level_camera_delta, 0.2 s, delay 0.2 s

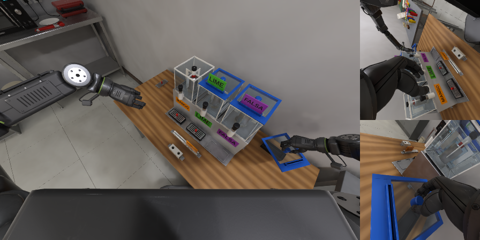R 537 600 206, 0 100 2, -85 -1 53, 19, tips 13 21 104, 20 52 105, 5 54 105, -8 36 47, -18 35 43. L -176 390 336, 28 82 50, -86 -3 52, 30, tips 12 -18 105, 20 -60 105, 5 -60 105, -8 -34 55, -18 -33 50. Base. Head 0 57. Camera 762, 0 84 54, 100 0 0

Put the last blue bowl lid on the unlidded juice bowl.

R491414512501504499485t501514496i499493498m500493497r500500500l500500500 L499500499500500500501t500500500i500500500m500500500r500500500l500500500 B500500500
